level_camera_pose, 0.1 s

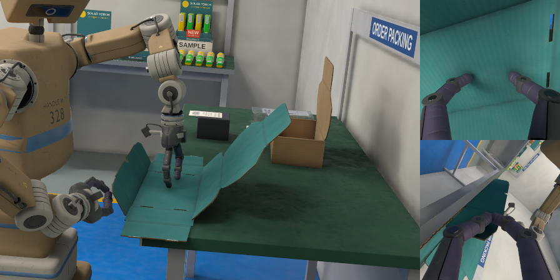R -199 518 1395, 26 13 96, -56 -79 26, 0, tips 0 -4 145, 0 7 146. L -55 549 1626, 8 100 -2, 26 0 97, 55, tips 0 36 146, 0 -36 146. Base. Camera 1347, 2 26 97, 100 -8 0
R450630599526513596444421526000t500500500i500500500 L486637657508600498526500597055t500500500i500500500 B500500500

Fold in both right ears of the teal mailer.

R450631587529520594444424533000t500511495i500485493 L486638657507600498526500597059t500501501i500498502
